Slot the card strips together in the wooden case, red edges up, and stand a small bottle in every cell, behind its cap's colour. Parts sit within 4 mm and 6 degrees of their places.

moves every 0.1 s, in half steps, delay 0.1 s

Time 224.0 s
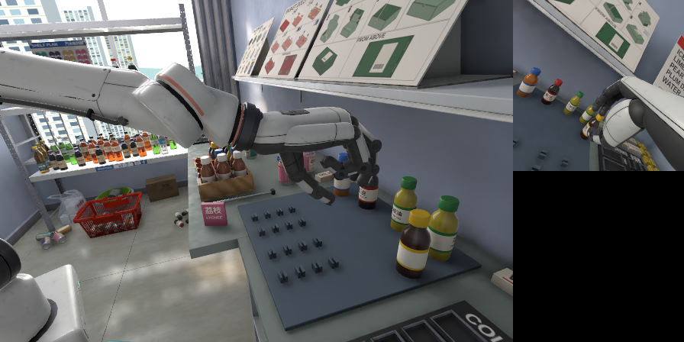C523 R536558342548587510586451516040t521535676i534597678m509597678r486557593l470556584e379503338

R550534462
R534522475
R515510491
R502502501
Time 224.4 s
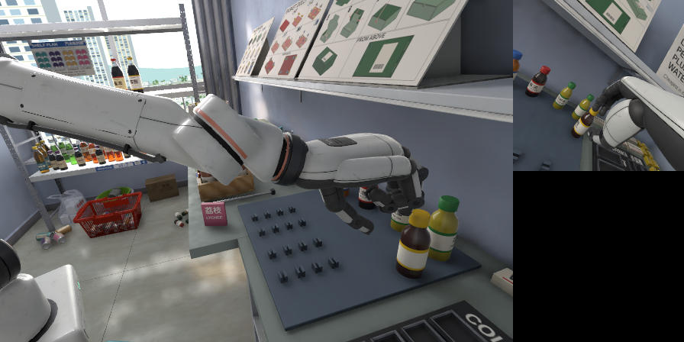C523 R546565334548587510586451516040t521535676i534597678m509597678r486557593l470556584e388507335

hold
hold
hold
hold
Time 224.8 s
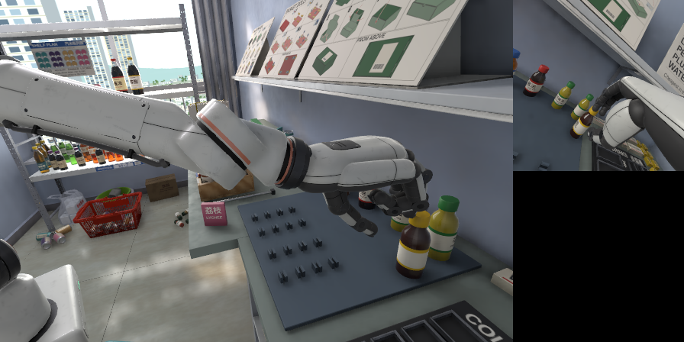C523 R547565334549587510585450516040t521535676i534597678m509597678r486557593l470556584e388507335

R497498503
hold
R497496503
hold
R497498501
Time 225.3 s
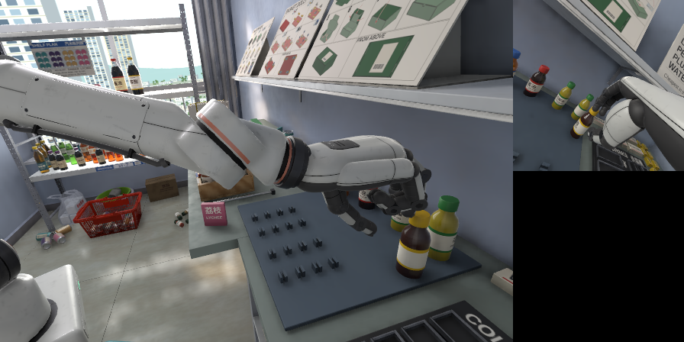C523 R546565334549587509585450516040t521535676i534597678m509597678r486557593l470556584e387507335

hold
R508500501
R526500504
R543502507
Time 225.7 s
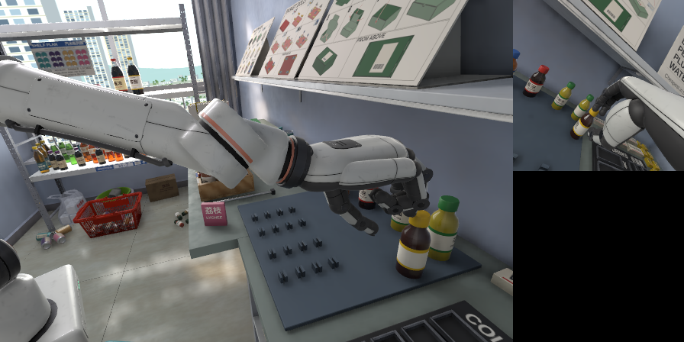C523 R549565335549587510585450516040t521535676i534597678m509597678r486557593l470556584e390508335

R553502509
R551502508
R543500507
R526506504
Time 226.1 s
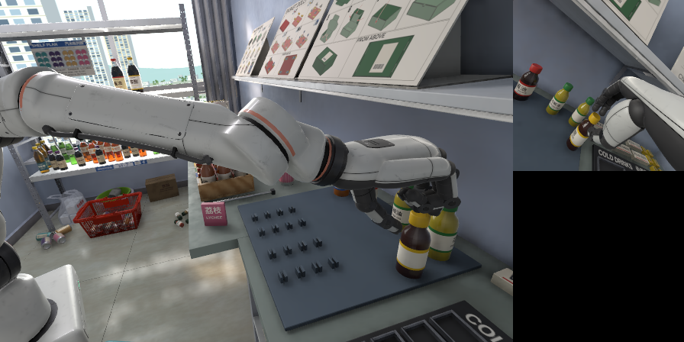C523 R560567336548587509586451516040t521535676i534597678m509597678r486557593l470556584e400514334

R510514502
R502514501
hold
R497498501
